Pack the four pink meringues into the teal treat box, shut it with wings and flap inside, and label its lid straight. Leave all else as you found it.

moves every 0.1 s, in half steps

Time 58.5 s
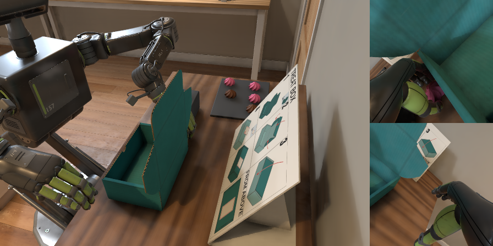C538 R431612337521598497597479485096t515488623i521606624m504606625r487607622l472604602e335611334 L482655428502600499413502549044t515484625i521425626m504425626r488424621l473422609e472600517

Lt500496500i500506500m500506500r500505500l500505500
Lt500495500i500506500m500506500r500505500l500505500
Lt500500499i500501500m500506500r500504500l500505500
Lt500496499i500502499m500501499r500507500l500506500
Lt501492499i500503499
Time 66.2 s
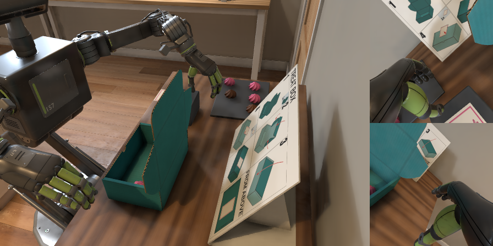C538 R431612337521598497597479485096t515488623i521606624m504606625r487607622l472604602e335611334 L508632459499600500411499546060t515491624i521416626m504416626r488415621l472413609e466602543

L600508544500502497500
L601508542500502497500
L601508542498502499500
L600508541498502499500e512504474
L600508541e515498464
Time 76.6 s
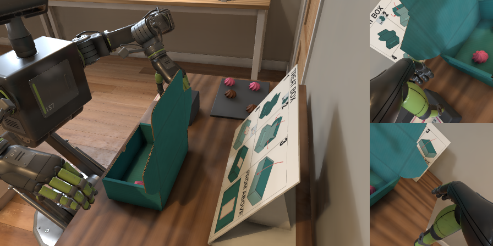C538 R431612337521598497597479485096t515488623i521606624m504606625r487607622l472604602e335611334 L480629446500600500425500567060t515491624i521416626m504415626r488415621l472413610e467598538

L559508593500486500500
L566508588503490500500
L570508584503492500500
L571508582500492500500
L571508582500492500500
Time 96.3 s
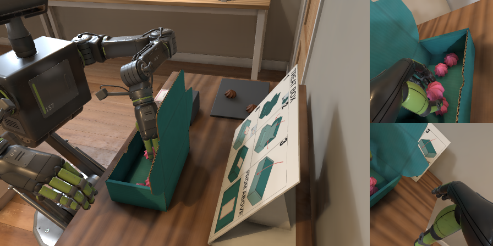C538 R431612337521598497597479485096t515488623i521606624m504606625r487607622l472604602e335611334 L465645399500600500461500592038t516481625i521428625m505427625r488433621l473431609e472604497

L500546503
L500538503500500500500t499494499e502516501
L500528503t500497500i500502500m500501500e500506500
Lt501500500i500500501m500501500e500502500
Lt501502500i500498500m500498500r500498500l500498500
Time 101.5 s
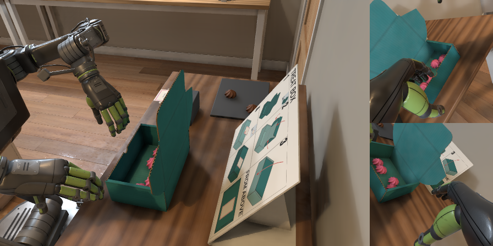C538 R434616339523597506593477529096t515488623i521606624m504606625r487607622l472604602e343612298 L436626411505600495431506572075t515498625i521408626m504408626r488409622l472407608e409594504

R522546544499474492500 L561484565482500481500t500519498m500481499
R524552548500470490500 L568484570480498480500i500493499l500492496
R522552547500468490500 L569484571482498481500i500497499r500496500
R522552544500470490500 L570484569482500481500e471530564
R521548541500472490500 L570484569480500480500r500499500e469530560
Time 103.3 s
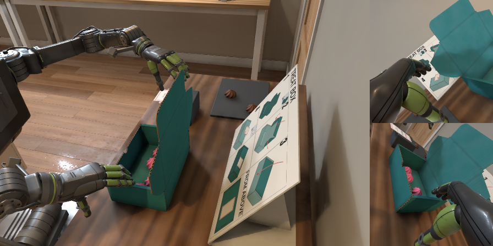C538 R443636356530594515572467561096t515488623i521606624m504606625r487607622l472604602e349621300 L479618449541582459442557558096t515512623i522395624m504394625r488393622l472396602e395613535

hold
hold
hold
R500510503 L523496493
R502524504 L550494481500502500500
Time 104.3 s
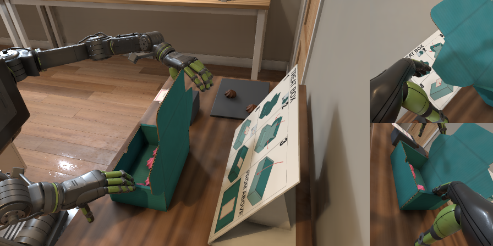C538 R443642356533593517571464560096t515488623i521610623m504612623r487607622l472604602e347622299 L496620437540582459443557559096t515512623i522395624m504394625r487393622l472396602e407614517

R499524502497500508500i500496502m500493502 L470534490e489508524
Ri500494502e504498501 L450524497
Rm501490503 L436508494
Ri500493503 L435504480i501500500
Rm501490503 L436506466
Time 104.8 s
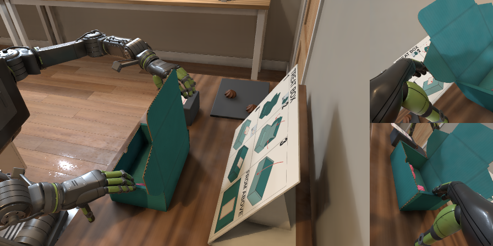C538 R443642356533593517571463560096t515488623i521608623m503610624r487607622l472604602e346622299 L481624435541581459442558557096t515512623i520394624m504394625r487393622l472396602e402614526

Ri500494502m502490503 L435506453502498501500
Ri500493503m502489504 L441508449503492502500
Rm502488504 L457508444505486504500
Ri500492503m502487504 L474506442505478506500i502500500
Rm502487503 L485506443507474508500i503500500
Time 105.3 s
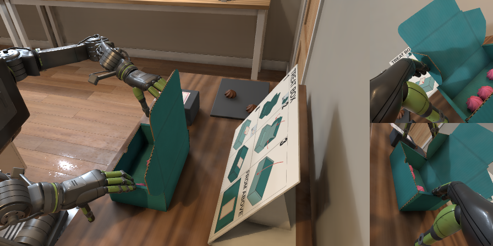C538 R444641356534592518571463559096t515488623i521606624m503609625r487607622l472604602e346622299 L470626422543584466433555550096t515512623i520395624m504394625r488393622l472396602e404616522

Rm502487503 L494506445508474509500
Rm502487502 L503506447506476509500i503501500
Rm502486502 L511504450506474509500i503502501
L514502455505474506500i502504501
Rm502485502 L516502459502478504500i501503501
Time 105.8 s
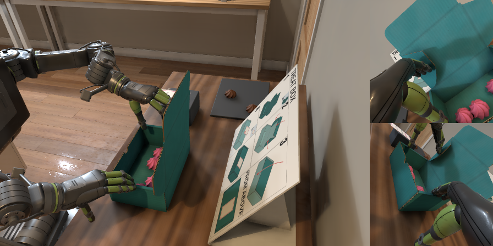C538 R444641356534592518571463559096t515488623i521606624m504609625r487607622l472604602e346622299 L471628410544588481419548535096t515512623i522399625m504394625r488393622l472396602e411615503

L516502469500482503500i500503501
L514500478502484501500i500504501
Rm502484502 L512500484502486501500
L511500486500488500500m501499500
Rm502483502 L506500492500492500500i499494499
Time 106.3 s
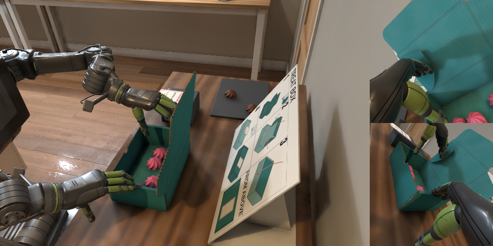C538 R444641356534592518571462559096t515488623i521606624m504608625r487607622l472604602e346622299 L474628405545588487415547524096t515512623i522403626m503395625r488393622l472396602e413614491

Li499491498
hold
Rm502482502 Li499494498
Li500495498
Li500495498
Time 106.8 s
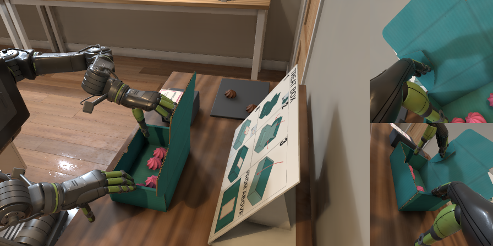C538 R444641356534592518571462559096t515488623i521606624m504608625r487607622l472604602e346622299 L474628405545588487415547523096t515512623i521396625m504393625r488393622l472396602e413614490

Rm503482503 Li500495498
Rm503481503 L500498500
Li500494498
hold
Rm502480502
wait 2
L502500501
Rm502480502
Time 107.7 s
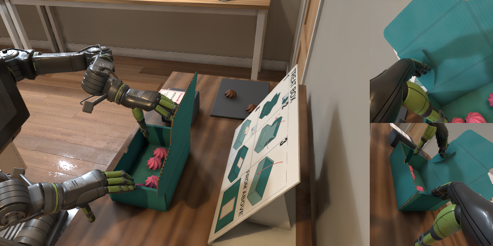C538 R444641356534592518571462559096t515488623i521605624m504608625r487607622l472604602e346622299 L474628405545588487415547523096t515512623i521393624m504393625r488393622l472396602e413614490

Rm502479502
hold
L499500504500502500500i501498499
L491498516500510500500
L480498530501520498500i501499500
Ri499495501m502478502 L473498545500528497500
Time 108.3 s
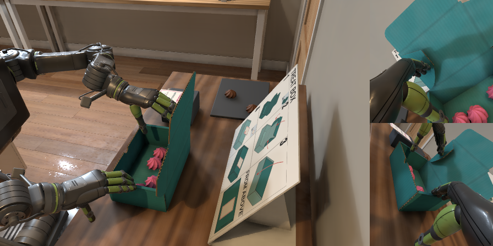C538 R444641356534592518571462559096t515488623i521605624m504607625r487607622l472604602e346622299 L471628409545588483418548532096t515512623i522392623m504393625r488393622l472396602e413615496

R494524501 L470496555498534496500i500501500e476510597
R496514502 L475494562495538494500e467510603
R498504503i499496501m503478502 L486492565493538490500i499501500e458508604
R498498503 L499492570494538491500i499501501
R497492500i500499501 L507496573496538495500
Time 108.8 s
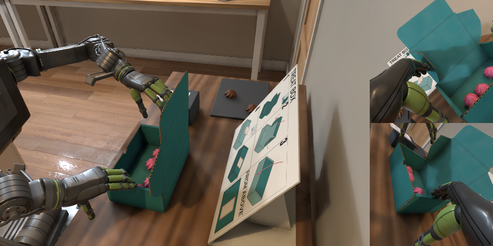C538 R444639357532593517572465560096t515488623i520601625m506598626r487607622l472604602e348622299 L468627425541584465437554556096t515512623i521393624m504393625r488393622l472396602e404617522

R495486496i501503499m501487501 L505502556503534500500
R495482494i501504499m500492501 L499514534510532503500
R493472487m500500501 L494522518516532505500
R492462481500502500500m498512499 L490524513520532507500
R497462475504510495500i500503499m498516498 L487526510521532509500
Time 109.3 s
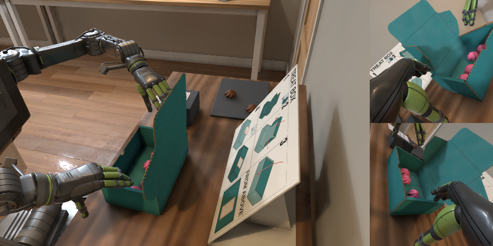C538 R443633353530594516573466559096t515488623i521604625m506595627r487607622l472604602e348620299 L467632433527590465455543578096t515512623i521394624m504393625r488393622l472396602e400613529

R505466471507518490500m498514498 L487524510520530507500
R509466469510522487500 L488520509515524507500
R510466467511524486500 L492514507512518504500
R512466469511524486500 L495506504506510502500
R512466469513524487500
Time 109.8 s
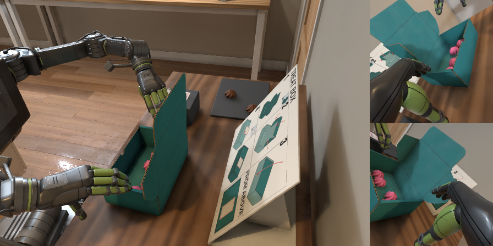C538 R446624344545588517579452539096t515488623i521606624m504606626r487607622l472604602e341618297 L465637435517594471468533589096t515512623i521394624m504393625r488393622l472396602e402615525

R512466469513524487500 L499498502500500500500
R510468470510522487500
R507474478507518490500
R504482485505512494500
R502490494502506497500
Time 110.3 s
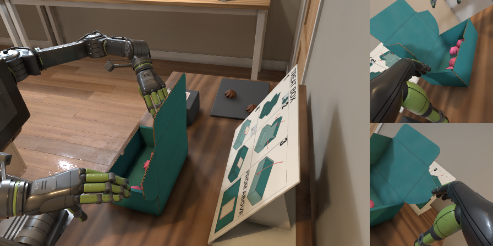C538 R449617337555582515579443522096t515488623i521606624m504606626r487607622l472604602e338617297 L465637435517594472468533589096t515512623i521394624m504393625r488393622l472396602e402614525

hold
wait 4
L499498504
hold
hold
hold
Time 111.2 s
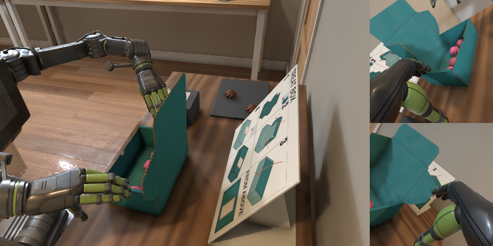C538 R449617337555582515579443521096t515488623i521606624m504606626r487607622l472604602e338617297 L465637435517594472468533589096t515512623i521394624m504393625r488393622l472396602e402615525

R524494491498504499500 L495510494500506500500
R552490482498506499500 L492524484501510498500
R566494480500506500500 L494530488
R564500486500506500500e557508518 L497530498
R541516506498504499500e536504512 L496528505
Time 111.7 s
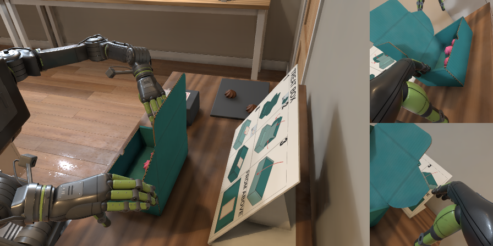C538 R463617333556582513580443518096t515488623i521606624m504606626r487607622l472604602e349619300 L464642432517594470472534590096t515512623i521393624m504391624r488393622l472396602e402618524

R512532524 L495534506
R480534533 L498532503m499504502
R459524534 Li501505502m500507503
R452512544500500500500 Li501507503m500509503
R455504559 Li501508503m500510503
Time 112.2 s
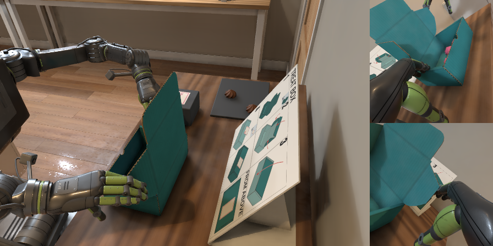C538 R455623341557581512580442516096t515488623i519606624m504606626r487607622l472604602e345620299 L464643433519593467473537589096t515512623i520391623m504389624r488393622l472396602e401620526

R461504571 Li501508503m500511503
R470506575498502503500i503499501 Li501508503m500511503
R486508577498512506500 L499526502m500512503
R501506574497520508500 Li501508503m501513503
R513506565498524509500i503500500 Li502508503m501513503
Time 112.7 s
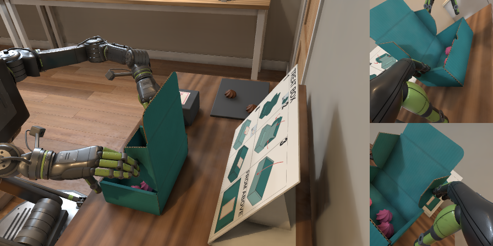C538 R451624360555583505583444507096t515488623i520605624m504606626r487607622l472604602e353623301 L464643432519592467473537589096t515512623i520393624m503390625r488393622l472396602e401620526

R522506557499526512500 Li502508503m501513503
R528506549499526512500i503501500 Li502508503m501514503
R534506544499526512500i503501500 Li501509503
R538506536498526509500e575492557 Li501509503m501515502
R538504529498526506500 Lm501516502
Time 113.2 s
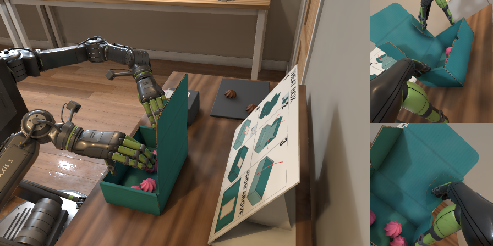C538 R459626370548588492586452486096t515488623i523605625m504606626r487607622l472604602e375625315 L464643432519592467473537589096t515512623i521393624m504391625r488393622l472396602e402620526

R531502522499522504500i501502499 Li501509503
R523502515499516502500i500502499 Lm501516502
R520500510500514500500 Lm501517502
R517500511500512500500i499504498 Li501509503
R511500506499508502500i499506498 Lm501518502
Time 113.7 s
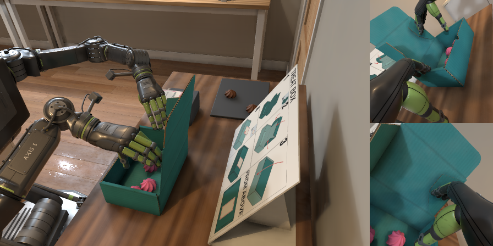C538 R464626374545588486584453473096t515488623i521602625m504606626r487607622l472604602e385624325 L464643432519592467473538589096t515512623i521394624m504391625r488393622l472396602e402620526

hold
Ri500507497
Lm501519502
R502498501i500505498
hold
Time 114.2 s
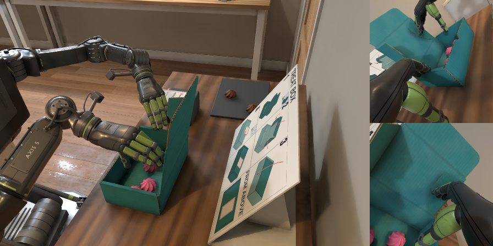C538 R465626374544588485584453473096t515488623i521605625m504606626r487607622l472604602e386623326 L464643432519592467473538589096t515512623i521394624m504392625r488393622l472396602e402620525

Li501509503m501520502
Ri500506498
hold
Lm501520502
Lm501521502
Ri499503499
